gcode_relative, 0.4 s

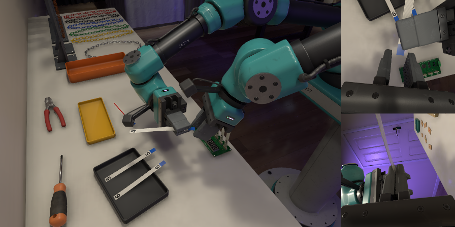R 770 39 140, -17 99 0, 2 1 -100, 0. L 725 56 138, 46 -12 -88, -26 -97 -1, 24. Camera 912 395 517, -23 -72 -66, -95 30 1

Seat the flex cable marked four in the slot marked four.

T1 G91 G1 X-5.3 Y-7.1 Z-4.1 A-0.3 B-3.9 C0.8 S0.0
T2 G91 G1 X-12.3 Y9.6 Z-6.2 A3.1 B-4.7 C-3.8 S77.2
